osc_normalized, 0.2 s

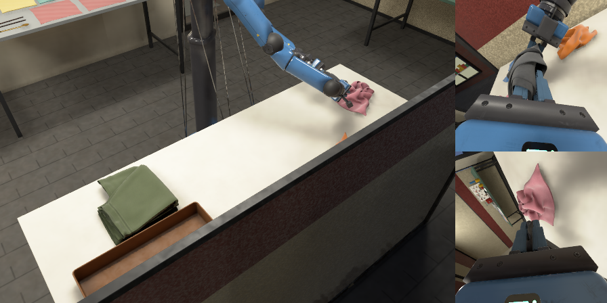R 667 -78 150, 27 78 -56, -43 -42 -80, 12. L 577 -43 173, 86 -45 -22, -48 -61 -64, 16. Base. Camera 699 -1733 1246, -26 67 -69, 93 36 0

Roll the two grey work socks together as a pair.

[0.000, 0.000, 0.000, 0.000, 0.000, 0.000, 0.77, -0.003, 0.002, -0.003, -0.007, -0.006, -0.005, 0.65, 0.000, 0.000, 0.000]
